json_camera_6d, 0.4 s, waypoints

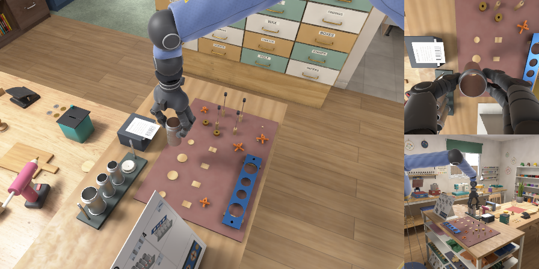R -97 -27 929, -3 63 78, 90 35 -25, 40, tips 0 -31 176, 15 31 178, -15 31 178. Base. Camera 909, 2 -63 -77
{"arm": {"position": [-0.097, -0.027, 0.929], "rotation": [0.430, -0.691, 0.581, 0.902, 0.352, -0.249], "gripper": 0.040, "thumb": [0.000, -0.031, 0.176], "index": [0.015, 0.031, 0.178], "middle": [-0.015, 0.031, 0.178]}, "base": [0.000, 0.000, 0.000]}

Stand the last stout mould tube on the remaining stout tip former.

{"arm": {"position": [-0.189, -0.058, 0.857], "rotation": [0.431, -0.692, 0.579, 0.902, 0.346, -0.258], "gripper": 0.025, "thumb": [0.000, -0.012, 0.170], "index": [0.015, 0.015, 0.174], "middle": [-0.015, 0.015, 0.174]}, "base": [0.000, 0.000, 0.000]}
